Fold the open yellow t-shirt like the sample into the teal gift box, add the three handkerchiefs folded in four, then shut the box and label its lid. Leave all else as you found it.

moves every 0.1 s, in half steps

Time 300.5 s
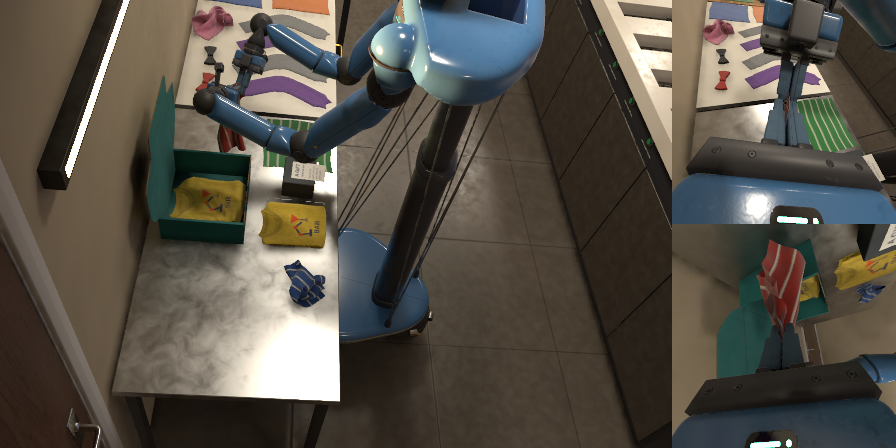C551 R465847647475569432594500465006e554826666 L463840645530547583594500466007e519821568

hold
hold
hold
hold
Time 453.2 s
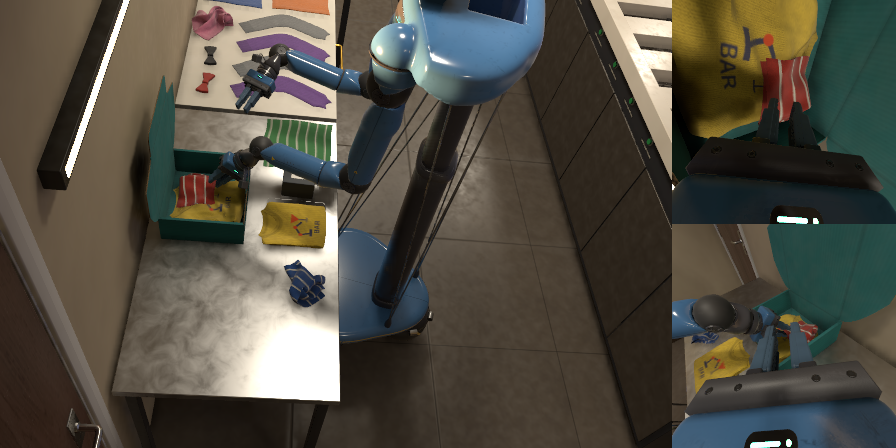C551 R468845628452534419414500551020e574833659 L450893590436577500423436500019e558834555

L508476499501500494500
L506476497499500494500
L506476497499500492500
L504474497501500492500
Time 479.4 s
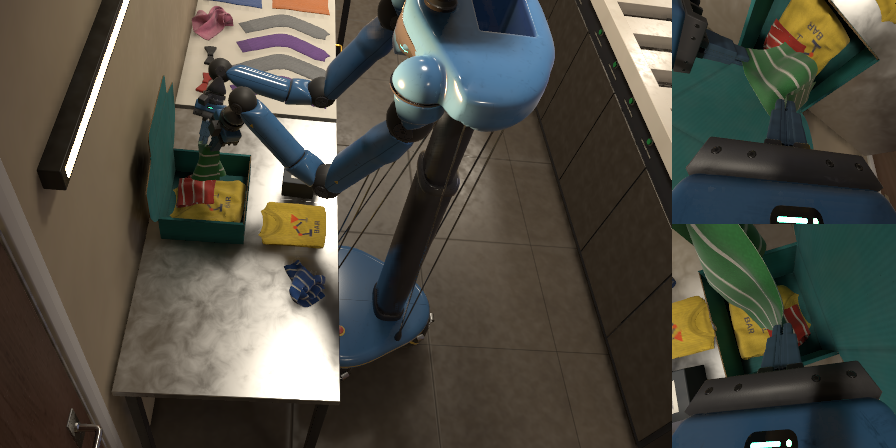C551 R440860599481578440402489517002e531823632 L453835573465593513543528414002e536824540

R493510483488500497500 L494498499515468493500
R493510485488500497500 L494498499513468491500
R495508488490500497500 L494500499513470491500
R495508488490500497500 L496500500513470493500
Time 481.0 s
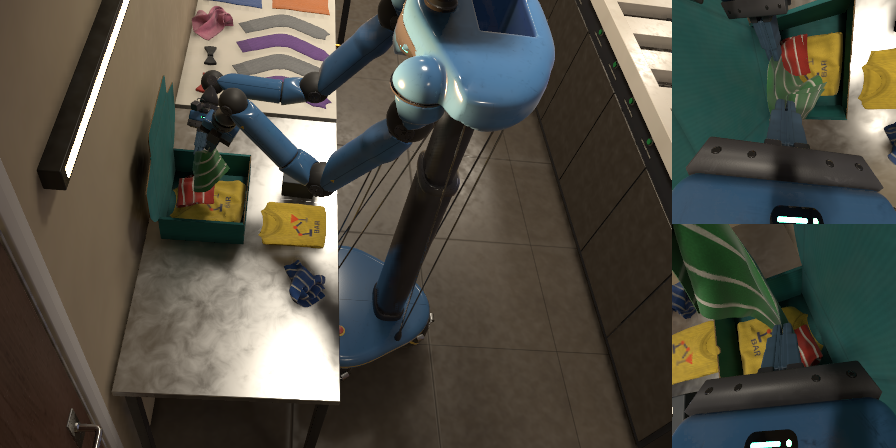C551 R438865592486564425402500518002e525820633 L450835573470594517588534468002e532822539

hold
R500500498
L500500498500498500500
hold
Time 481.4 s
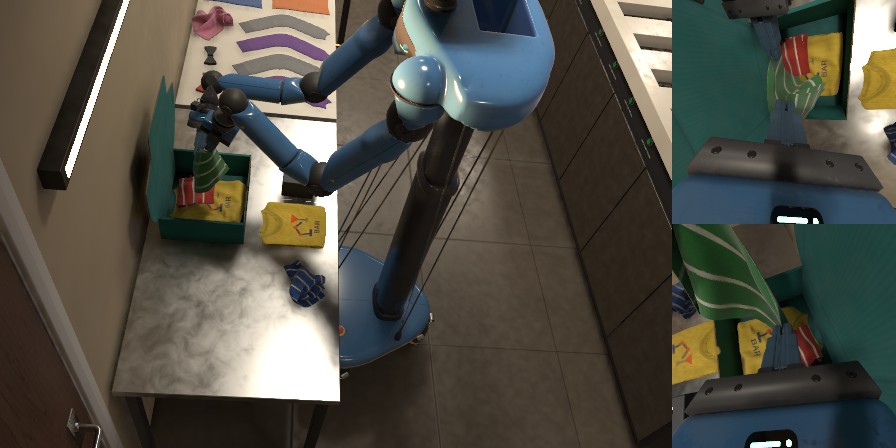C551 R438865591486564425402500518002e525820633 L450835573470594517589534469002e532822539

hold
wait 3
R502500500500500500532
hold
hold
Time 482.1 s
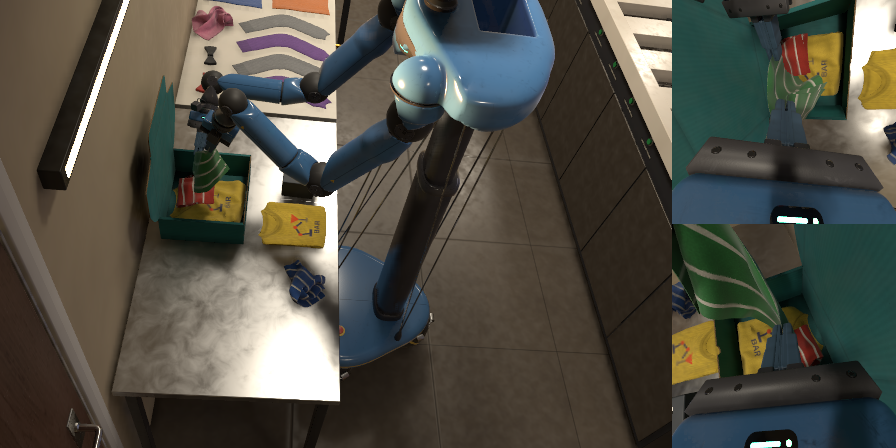C551 R438865591486564425402500518002e525820633 L450835573470594517589534469002e532822539

hold
hold
hold
hold
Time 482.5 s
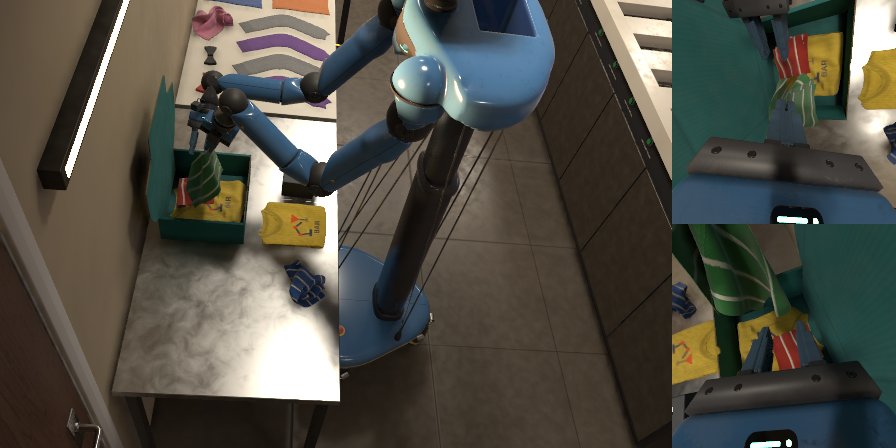C551 R438865592486564425402500518034e525820633 L450835573470594517589534469002e532822539

hold
hold
hold
hold
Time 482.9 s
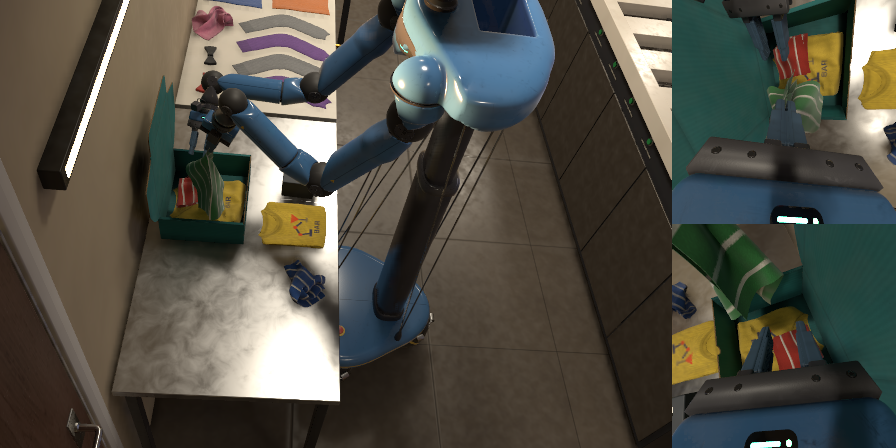C551 R438865591486564425402500518034e525820633 L450835573470594517589534469002e532822539

hold
hold
hold
hold
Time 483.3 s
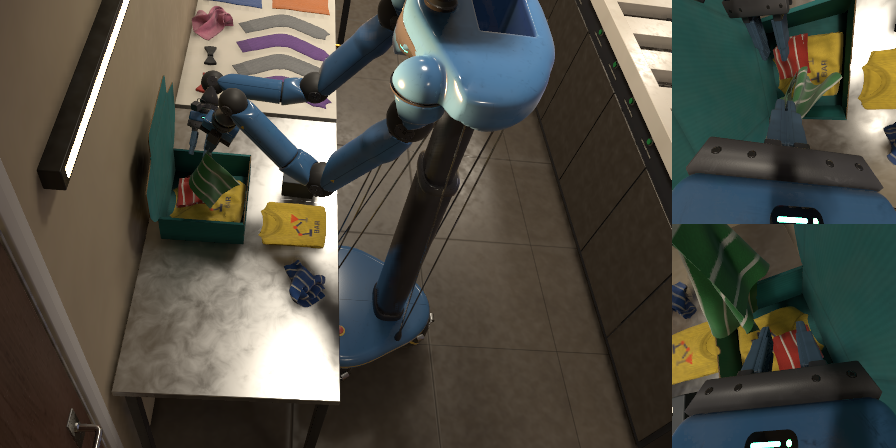C551 R438865592486564425402500518034e525820633 L450835573470594517589534469002e532822539

hold
hold
hold
R501490510
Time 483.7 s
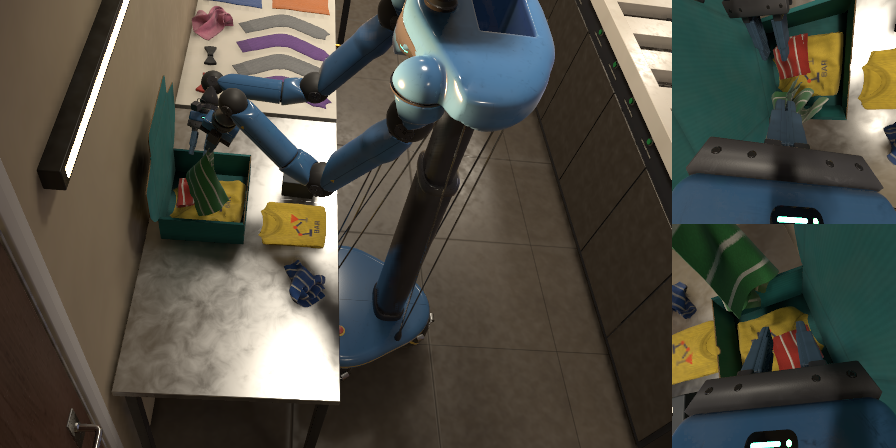C551 R438865592486564425402500518034e525820633 L450835573470594517589534469002e532822539

R502480520
R505474531498500500500
R511470535494500499500
R519468534486502503500
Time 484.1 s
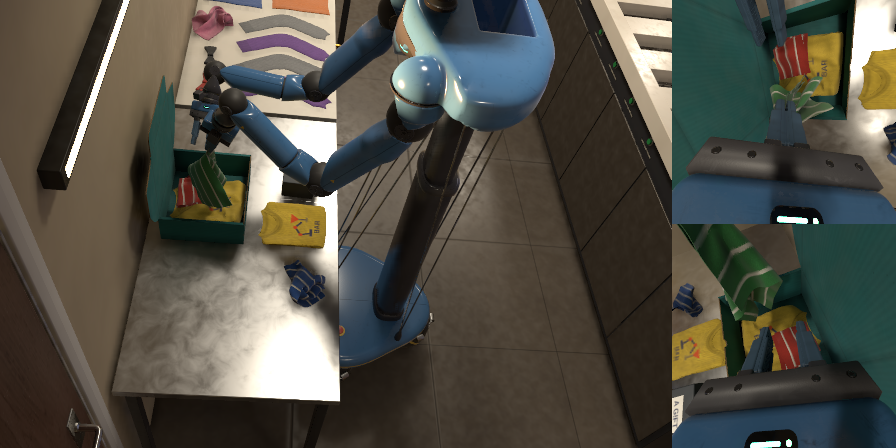C551 R439859598486562423402500518034e527820635 L450835573470594517589534469002e532822539

R526470528475504506500
R532472523471502505500 L502498500
R536472519471502505500
R539474512471502507500
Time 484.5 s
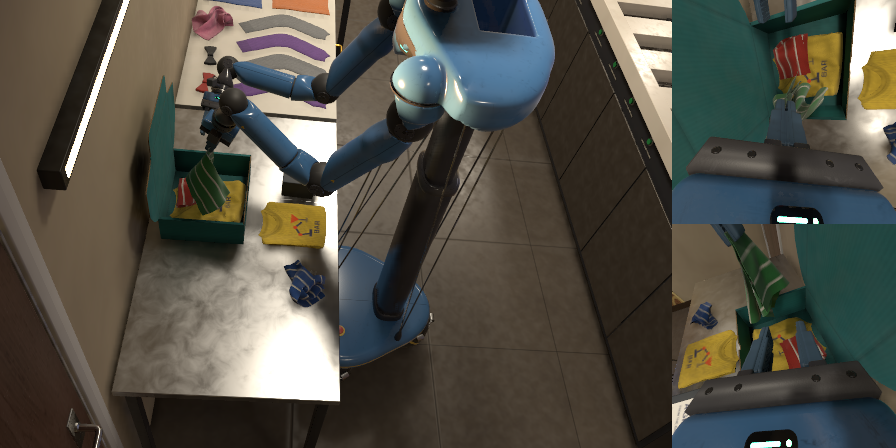C551 R447853604481544412402500521034e535825639 L450835573470594517589534469002e532822539

R540476502469502507500
R541476492469502505500
R539476485471500505500
R534480483477500506500
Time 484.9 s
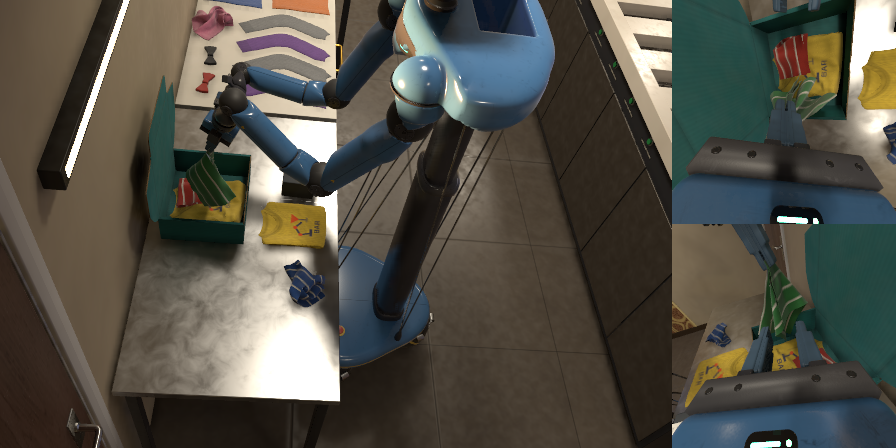C551 R455848602479523405402500522034e544829638 L450835573470594517589534469002e532822539

R525486486484500505500
R515492491490498501500
hold
R500500500500500500500
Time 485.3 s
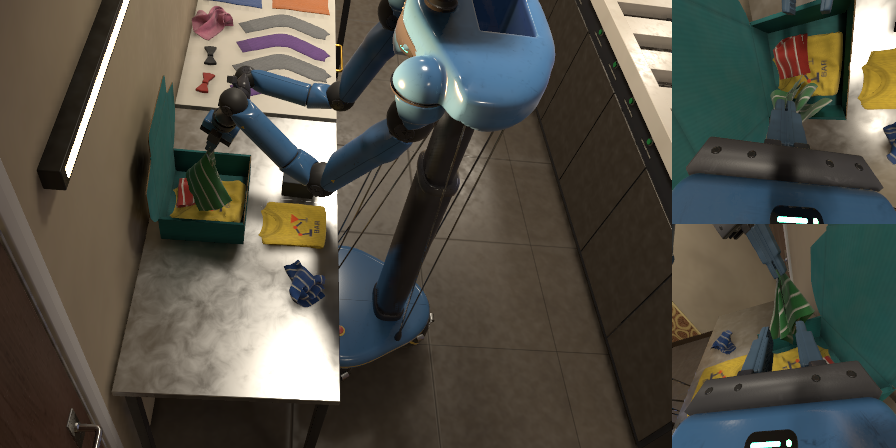C551 R458846600479517404402500521034e547830638 L450835573470594517589534469002e532822539

R500500500
hold
hold
hold
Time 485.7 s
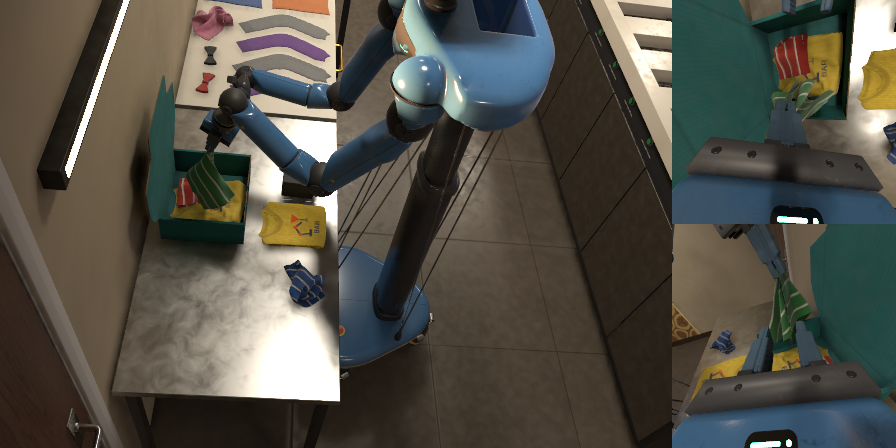C551 R458846600479517404402500521034e548830638 L450835573470594517589534469002e532822539

hold
hold
hold
hold
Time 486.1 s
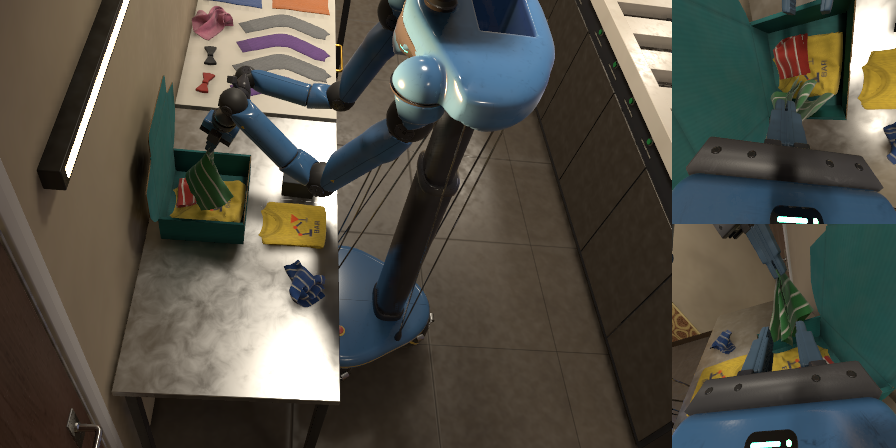C551 R458847600479517404402500521034e548830638 L450835573470594517589534469002e532822539

hold
hold
hold
hold
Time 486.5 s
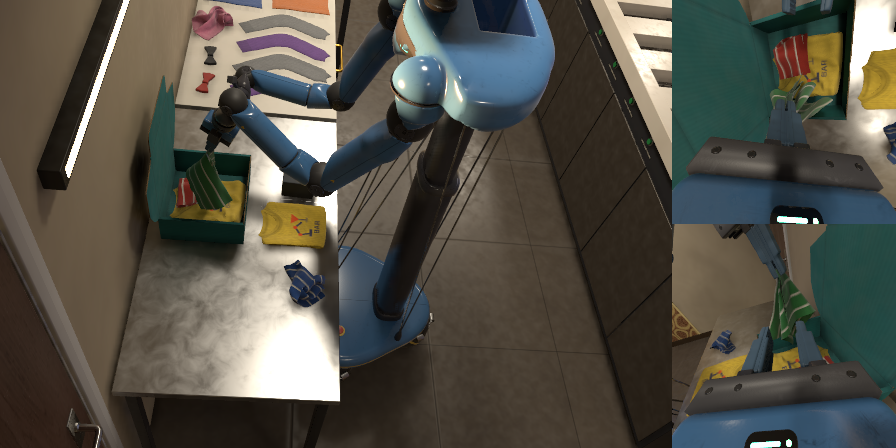C551 R458847600479517404402500521034e548830638 L450835573470594517589534469002e532822539

hold
hold
hold
hold
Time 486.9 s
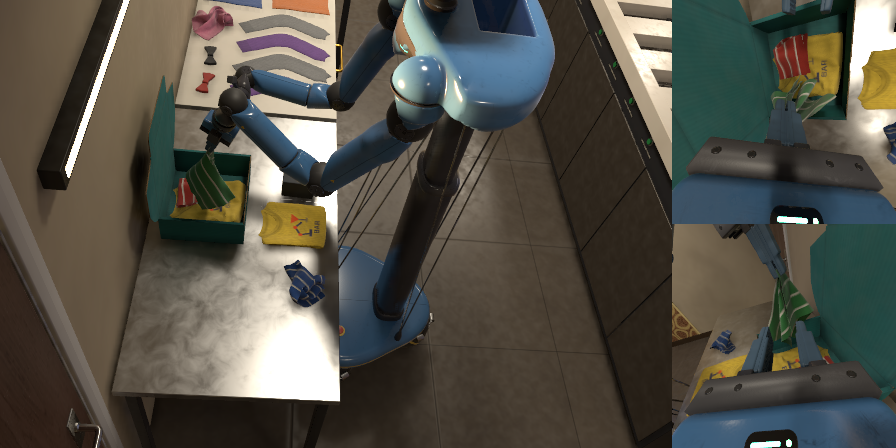C551 R458847600479517404402500521034e548830638 L450835573470594517589534469002e532822539

hold
hold
hold
hold
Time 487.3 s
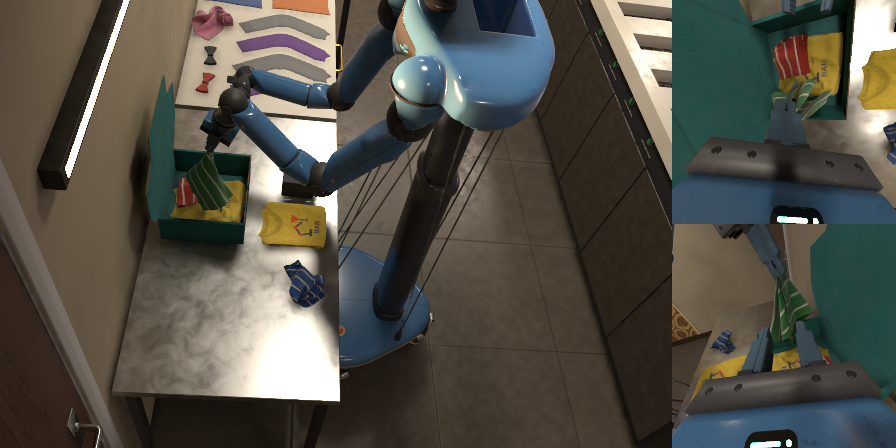C551 R458847600479517404402500521034e548830638 L450835573470594517589534469002e532822539

hold
hold
hold
hold
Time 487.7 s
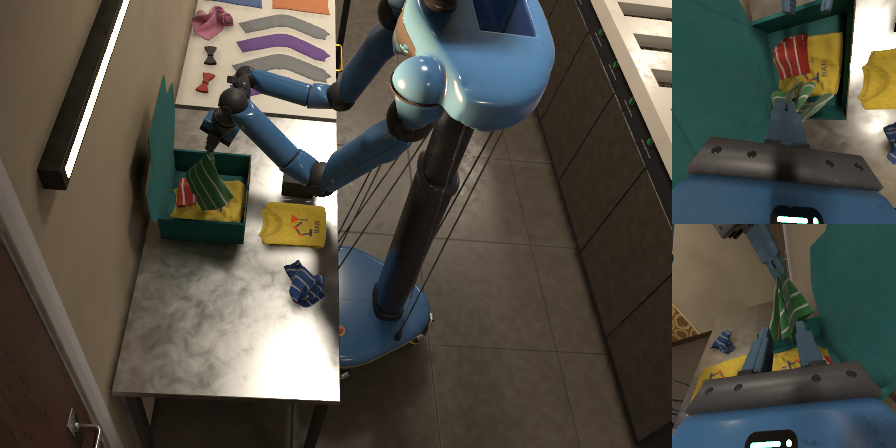C551 R458847600479517404402500521034e548830638 L450835573470594517589534469002e532822539

hold
hold
hold
hold
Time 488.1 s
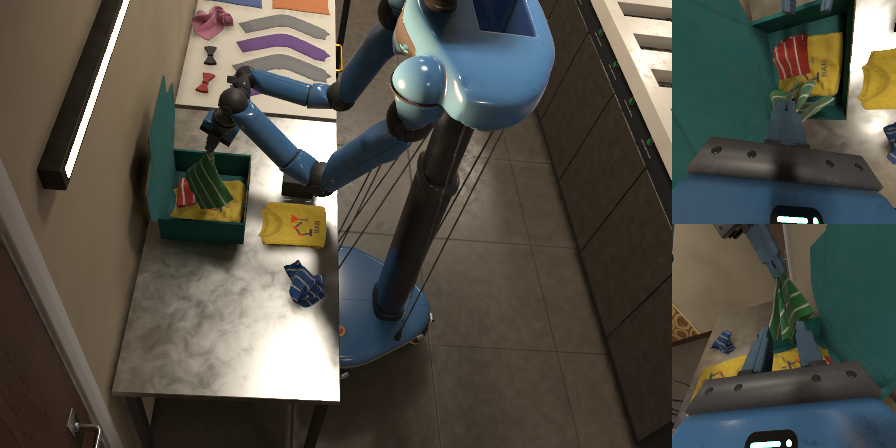C551 R458847600479517404402500521034e548830638 L450835573470594517589534469002e532822539

hold
hold
hold
hold
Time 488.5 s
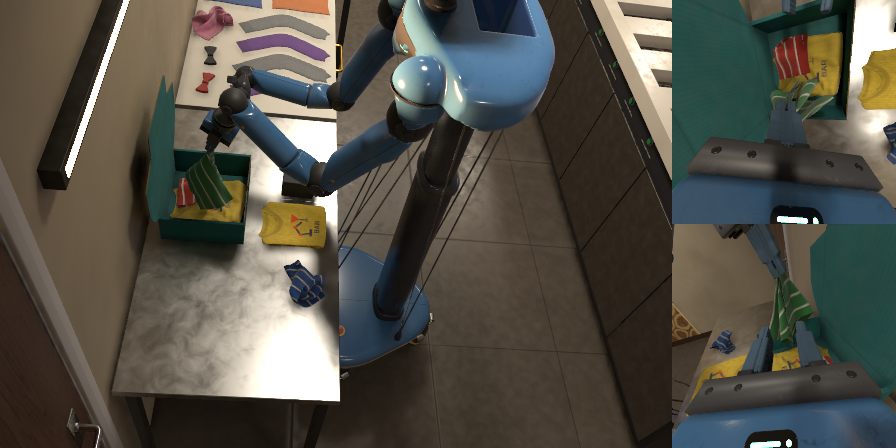C551 R458847600479517404402500521034e548830638 L450835573470594517589534469002e532822539

hold
hold
hold
hold
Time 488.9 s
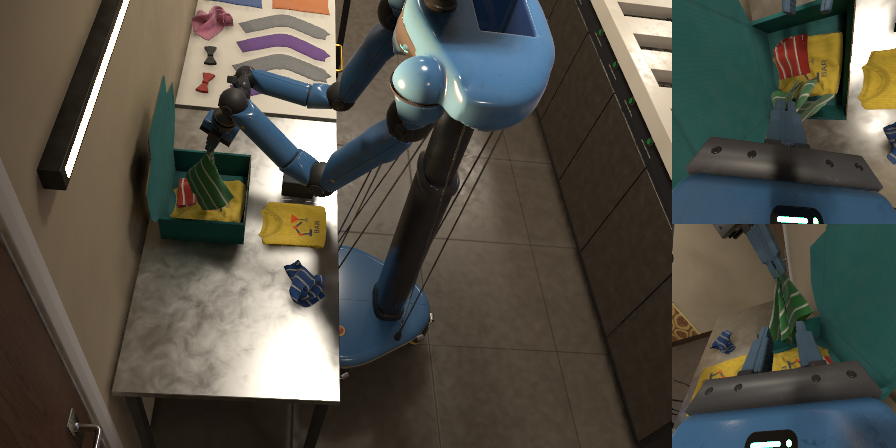C551 R458847600479517404402500521034e548830638 L450835573470594517589534469002e532822539

hold
hold
hold
hold
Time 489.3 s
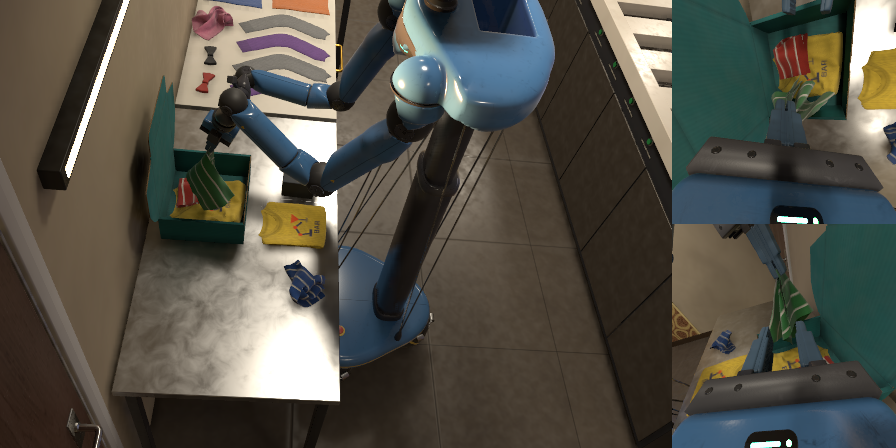C551 R458847600479517404402500521034e548830638 L450835573470594517589534469002e532822539

hold
hold
hold
hold
hold
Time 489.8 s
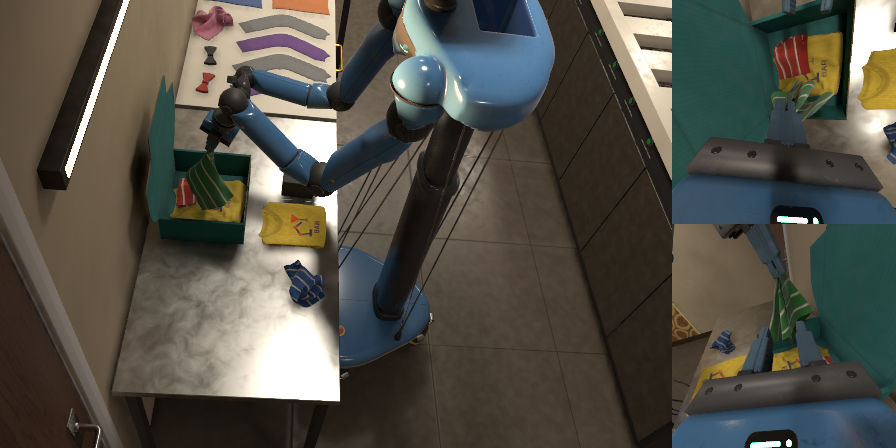C551 R458847600479517404402500521034e548830638 L450835573470594517589534469002e532822539

hold
hold
hold
hold
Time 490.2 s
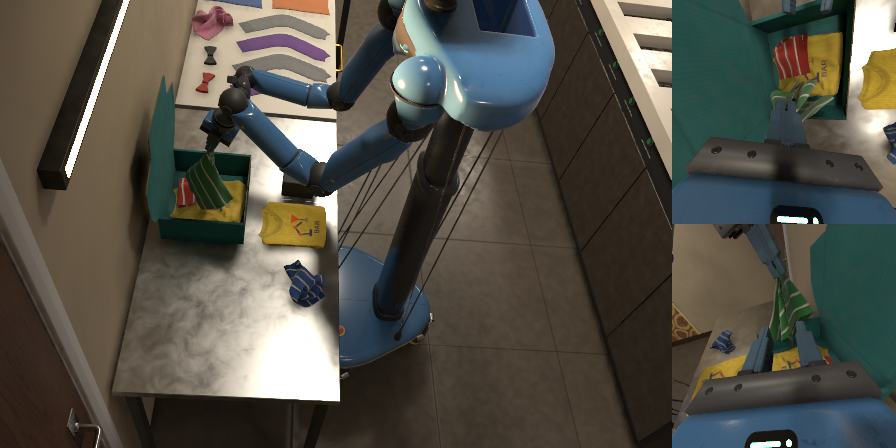C551 R458847600479517404402500521034e548830638 L450835573470594517589534469002e532822539

hold
hold
L498500500502500498500
L496500500503500494500
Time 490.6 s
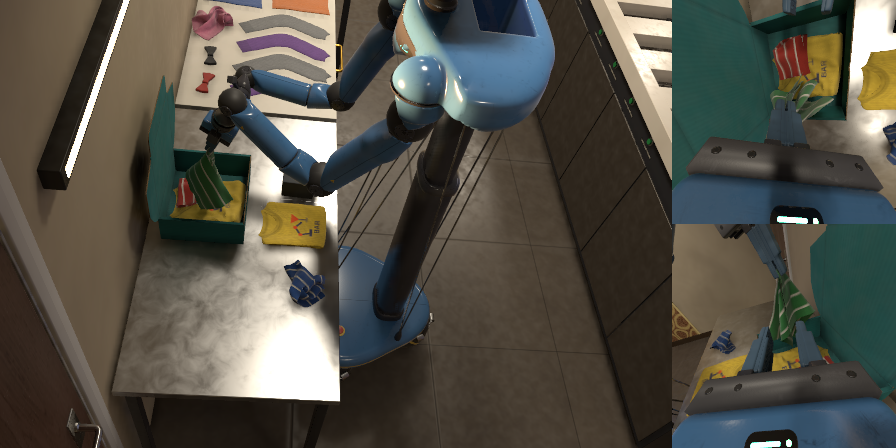C551 R458847600479517404402500521034e548830638 L450835573471594518589533469002e532822539

L496500498505500492500
L496502498507498491500
L494504499507498491500
L492502497507498491500
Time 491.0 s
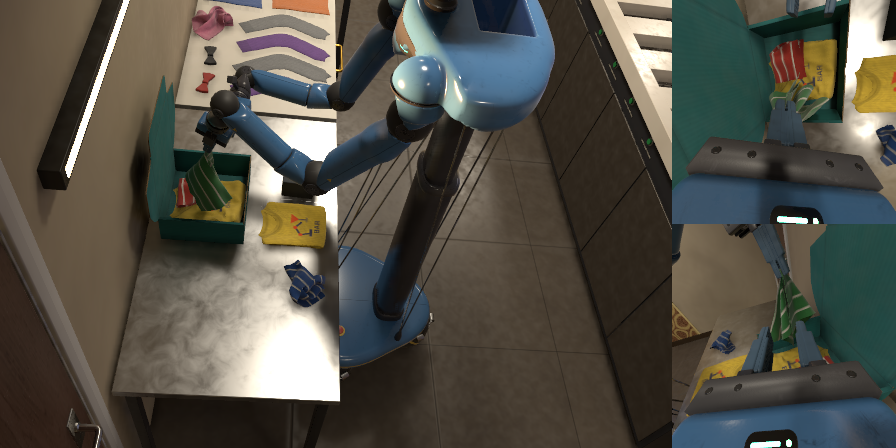C551 R458847600479517404402500521034e548830638 L449836572478595522591528471002e528820538

L494502497507498491500
L494500499507498491500
L494500499507498489500
L494502497507498489500
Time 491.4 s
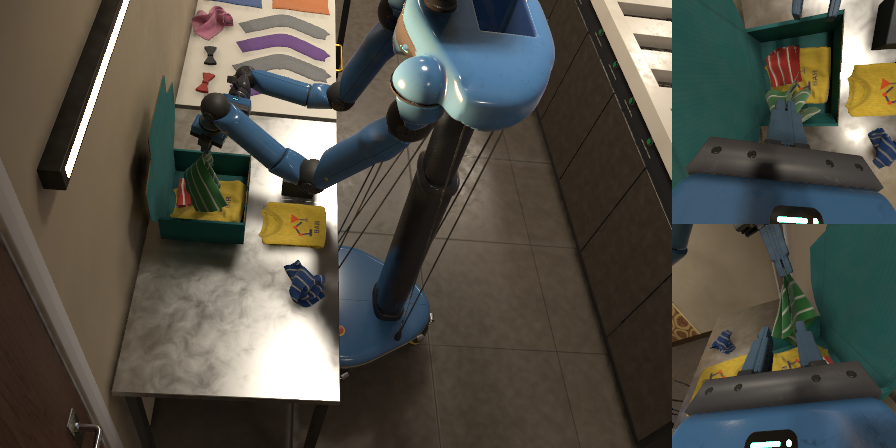C551 R458847600479517404402500521034e548830638 L447836572485595527594522474002e525818537

L494502497507498491500
L494500499507498491500
L494500499509498491500
L494502497509498491500
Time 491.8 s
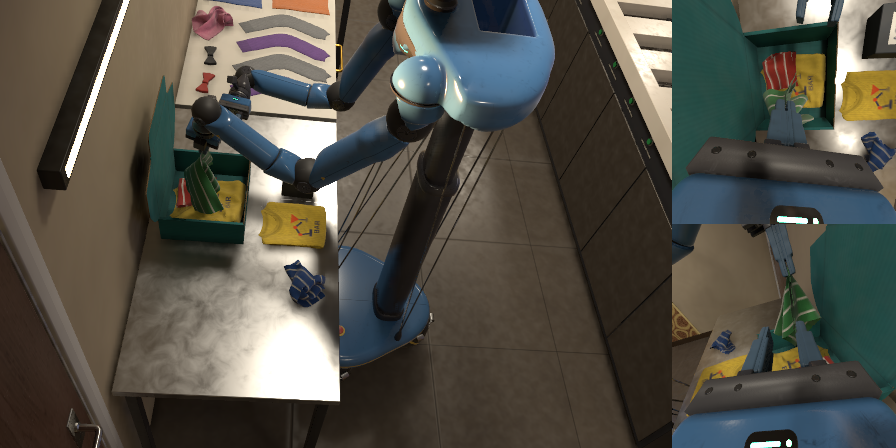C551 R458847600479517404402500521034e548830638 L446837572491594532596517477002e522816536

L494502497507500491500
L494500499507500491500
L494500499507498491500
L492502499507498489500
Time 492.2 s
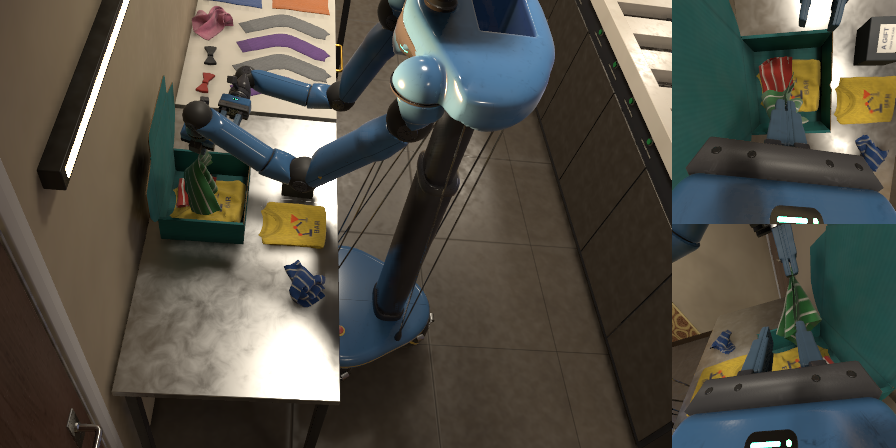C551 R458847600479517404402500521034e548830638 L444837571498593537597511478002e518814535

L492502499507498489500
L494500497507498491500
L496500498505498494500
L498500500505498494500
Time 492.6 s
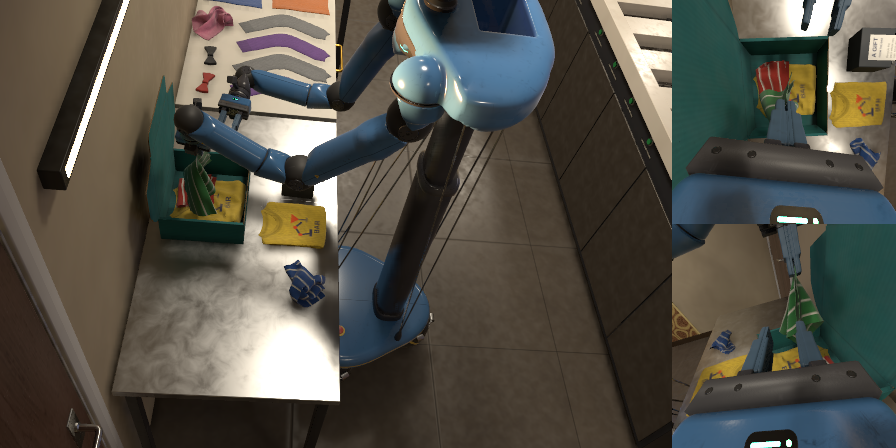C551 R458847600479517404402500521034e548830638 L443838571504591541598505480002e515811534

hold
hold
hold
hold
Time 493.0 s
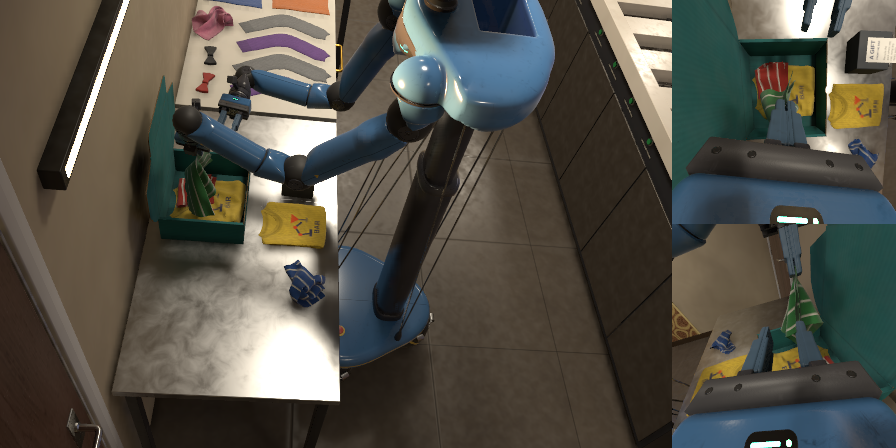C551 R458847600479517404402500521034e548830638 L443838571505590542598504480002e515811533

hold
hold
hold
hold
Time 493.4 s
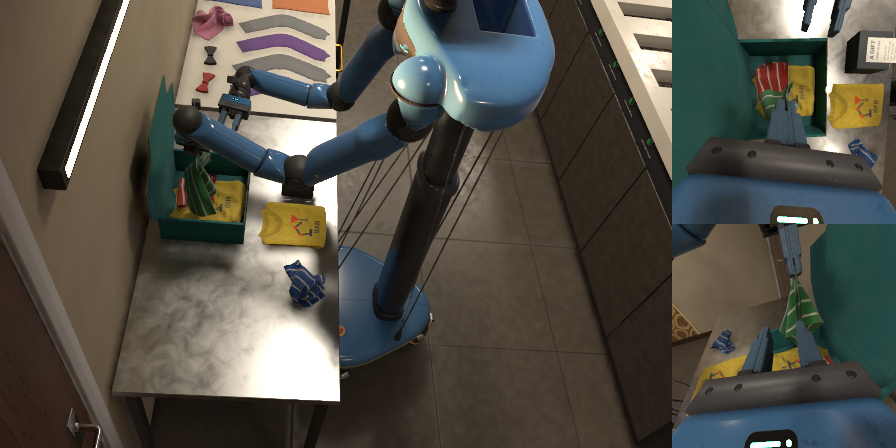C551 R458847600479517404402500521034e548830638 L443838571505590542598504480002e515811533

hold
hold
hold
hold
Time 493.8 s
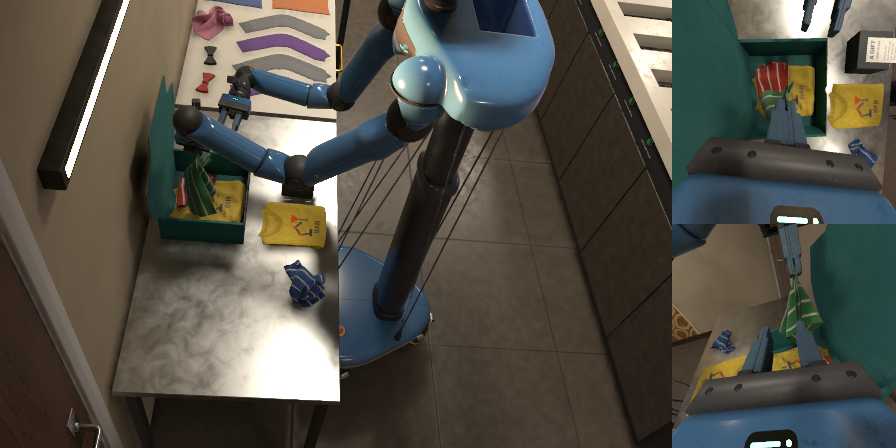C551 R458847600479517404402500521034e548830638 L443838571505591542598504480002e515811533

hold
hold
hold
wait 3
R497500494502502500496
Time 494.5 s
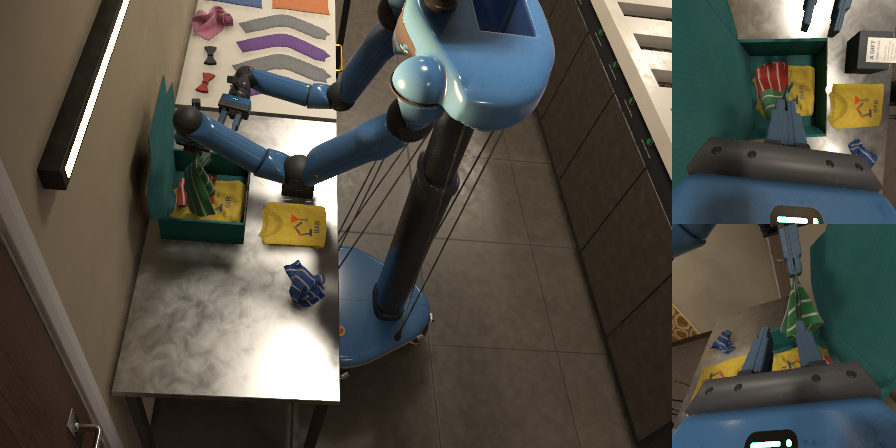C551 R458847600479517404402500521034e548830638 L443838571505591542598504480002e515811533

R491500487504504498500
R486500481504508498500
R482500476506510497500
R482500476508510497500
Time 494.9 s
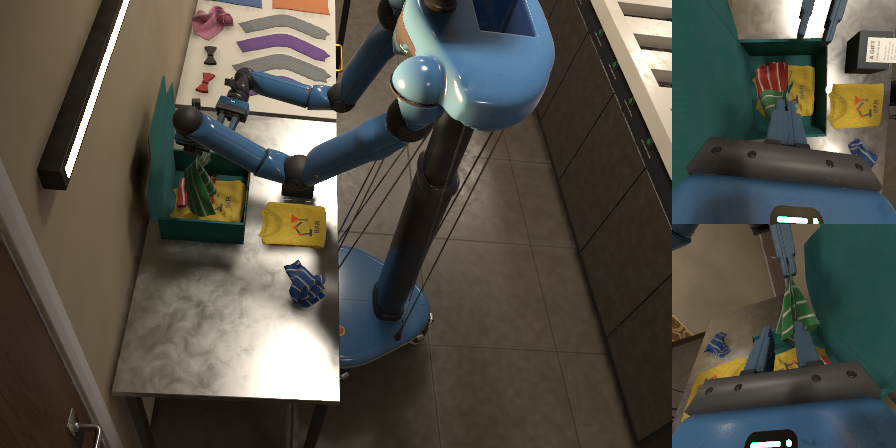C551 R455847596474522406404501526030e548830636 L443838571505591542598504480002e515811533

R482500476508512499500
R484502476508512499500
R484502474508510497500
R484500474506510497500
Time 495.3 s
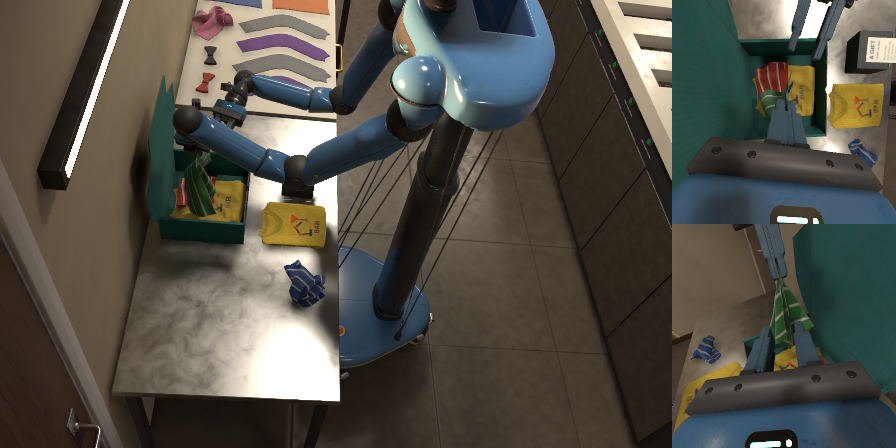C551 R451847591467528410406500534030e549831634 L443838571505591542598504480002e515811533

R486502475506508499500
R488504475
R490506475502502500500
R490510475
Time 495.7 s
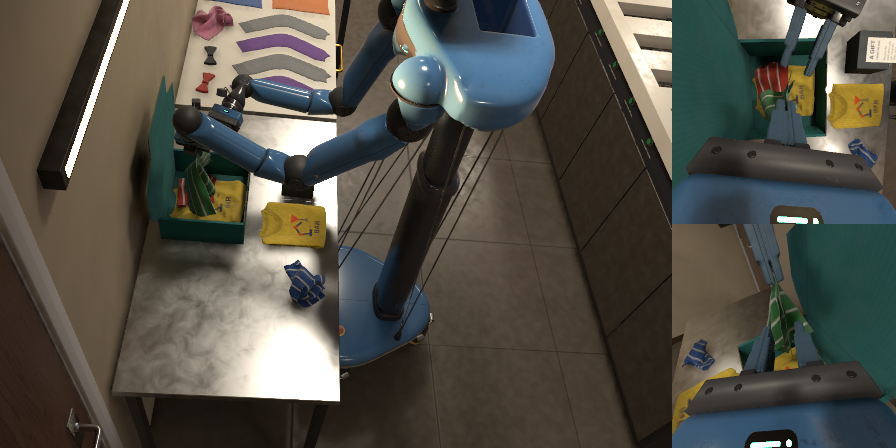C551 R448848585464531412407500538030e549831632 L443838571505591542598504480002e515811533

R490510475
R488510475
R488508473
R490508473
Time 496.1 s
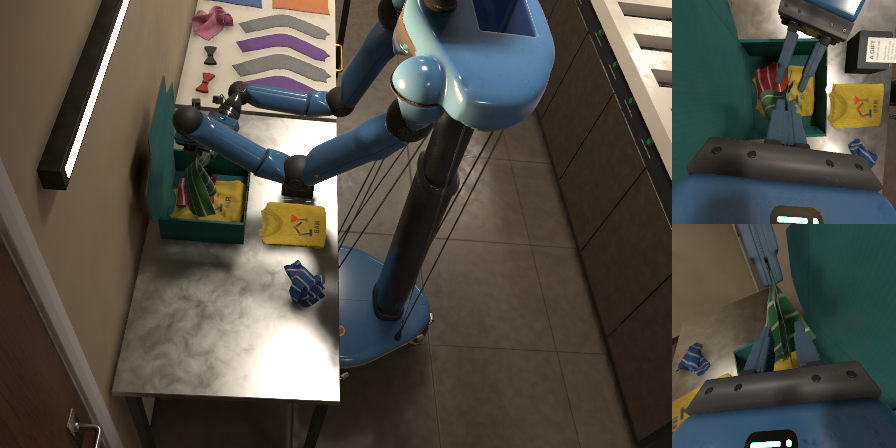C551 R446851579464531412407500538030e547830631 L443838571505591542598504480002e515811533

R490508473
R490510475
R490508475
R492506479
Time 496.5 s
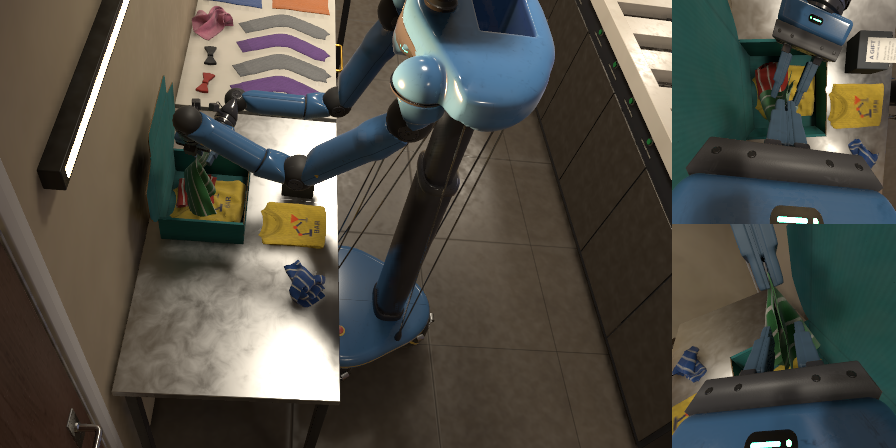C551 R443853573464531412407500538030e544829629 L443838571505591542598504480002e515811533

R493504485
hold
R500500498
hold
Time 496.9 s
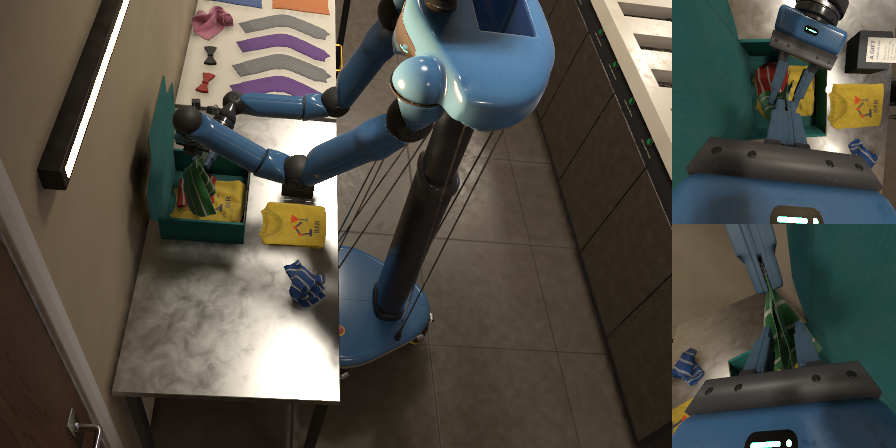C551 R442853571464531412407500538030e543829629 L443838571505590542598504480002e515811533

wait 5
R502498500500500500492
hold
R500500500
hold
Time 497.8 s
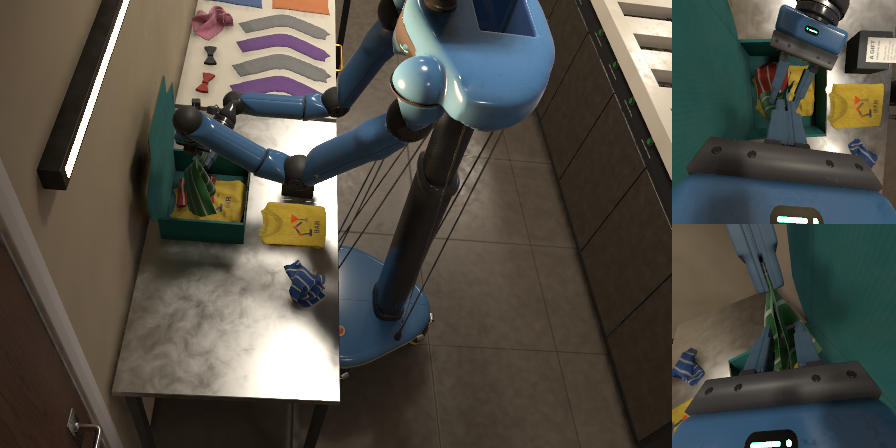C551 R443853571464531412407500538029e543829629 L443838571505591542598504480002e515811533

hold
R500498500500500500492
hold
R502500500500500500494
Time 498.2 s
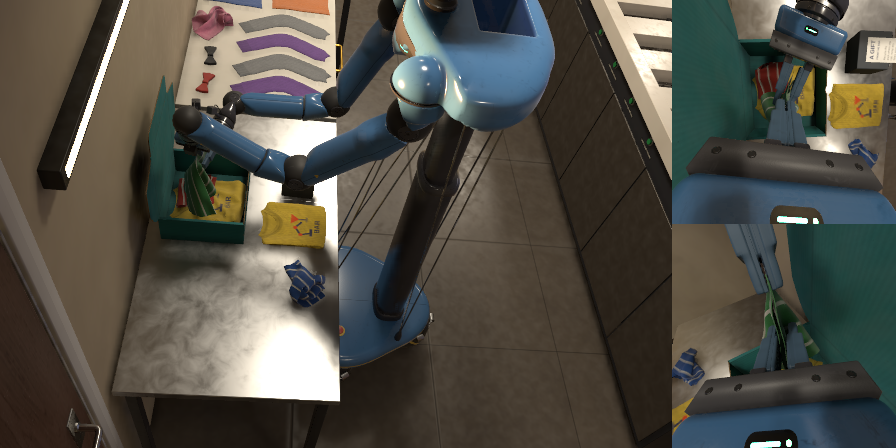C551 R442853571464531412407500538014e543829629 L443838571505591542598504480002e515811533

R502500500
R500500500500500500497
hold
hold
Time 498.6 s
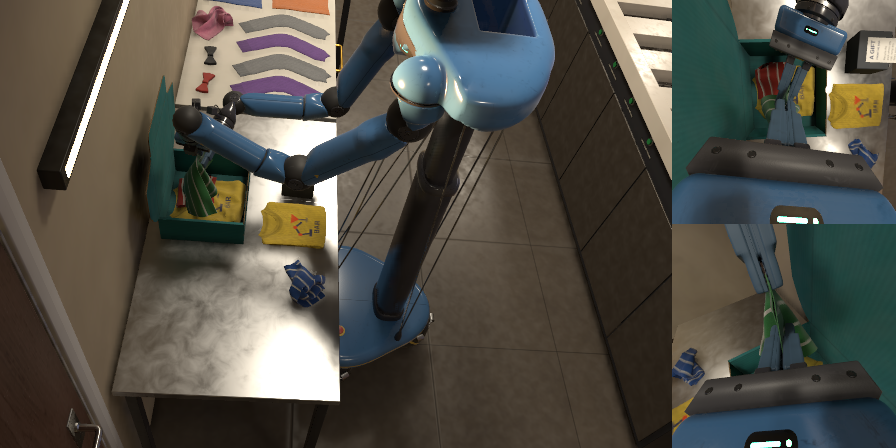C551 R442853571464531412407500538007e543829629 L443838571505591542598504480002e515811533

hold
hold
hold
hold
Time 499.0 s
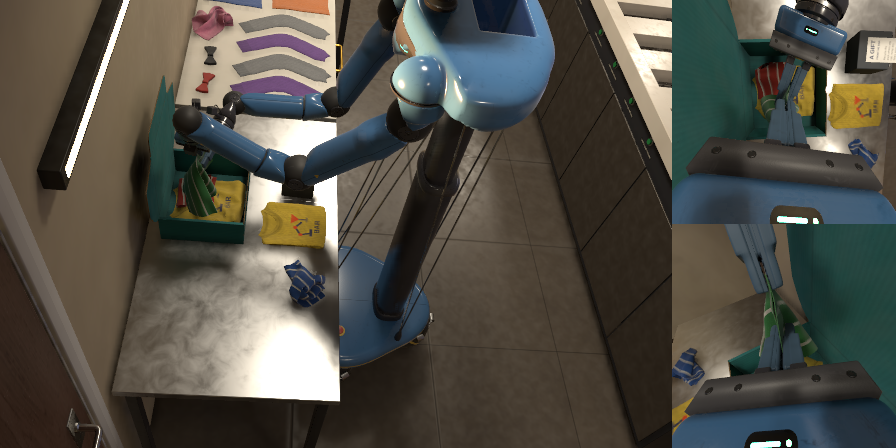C551 R442853571464531412407500538007e543829629 L443838571505591542598504480002e515811533

hold
hold
hold
hold
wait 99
